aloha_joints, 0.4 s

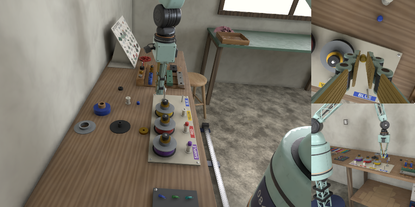R joints 57 46 115 2 18 -68, 417 -587 109, 2 -1 -100, 17 -98 2, 15. Torso joints 228. Base. Camera 435 312 610, 0 -84 -55, -100 -4 6
[0.991, 0.800, 2.004, 0.026, 0.317, -1.190, 0.08, 0.228, 0.000, 0.000, 0.000]

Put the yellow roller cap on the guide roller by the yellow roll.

[1.067, 0.745, 2.176, 0.011, 0.221, -1.253, 0.05, 0.228, 0.000, 0.000, 0.000]
